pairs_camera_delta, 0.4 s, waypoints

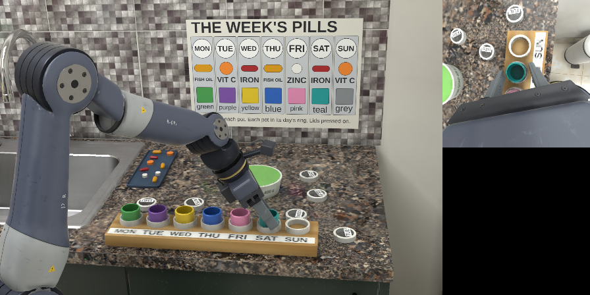R 93 136 1267, 55 73 42, 18 38 -91, 54. Base. Camera 1535, -4 -92 -39

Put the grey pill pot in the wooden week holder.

position x=-2 y=-41 z=-6 rotation rx=+0.0 ry=+0.0 rz=-0.1 | base forward=+0 left=-1 turn_left=+0.0
